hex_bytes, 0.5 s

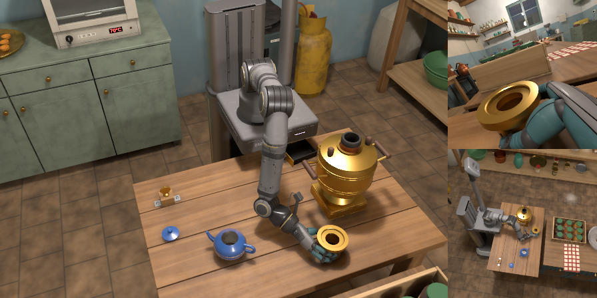R 271 1040 687, 91 42 2, 3 -1 -100, 58, tips 13 5 105, 18 76 106, 3 76 105. Base. Camera 1867, -2 68 73, 100 4 0

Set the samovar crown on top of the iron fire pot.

A6883F6D28698017D275E800800800800800800800800800800800800
